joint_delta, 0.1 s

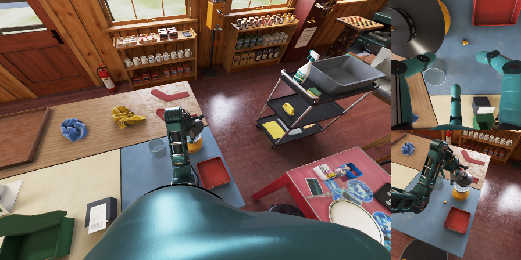R joints 8 22 112 -15 -97 -164, 509 -91 1085, 0 0 -100, -85 52 0, 77, tips 0 -46 153, 41 23 153, -40 23 153. Torso joints 825. Camera 99 -22 1710, 55 -18 -81, -31 -95 0

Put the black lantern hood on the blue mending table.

R524573411503516501501t500500501i499499500m500500500
